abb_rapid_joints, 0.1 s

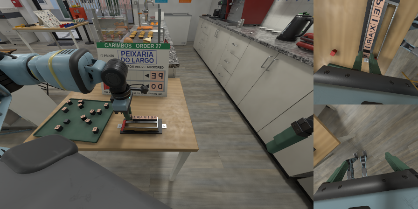R joints 138 52 -80 123 -68 104 -106, 400 -220 214, 0 0 -100, 0 -100 0, 110. L joints -44 119 75 123 94 -84 -5, 433 273 67, 0 0 -100, -92 -39 -1, 19. Torso joints 337. Base. Camera 211 33 439, 64 29 -71, 41 -91 0
T_ROB_R: MoveAbsJ [138.4,52.0,-79.6,122.6,-68.2,103.9,-105.8], vmax, fine, tool0;
T_ROB_R: g_MoveTo 110.0;
T_ROB_L: MoveAbsJ [-44.2,119.4,74.8,123.5,93.8,-83.7,-5.0], vmax, fine, tool0;
T_ROB_L: g_MoveTo 19.1;
Set_torso [336.9];
Set_base [0.0,0.0,0.0];

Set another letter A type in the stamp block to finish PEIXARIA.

T_ROB_L: MoveAbsJ [-44.3,119.4,74.7,123.5,93.7,-83.6,-4.9], vmax, fine, tool0;
T_ROB_L: g_MoveTo 13.1;
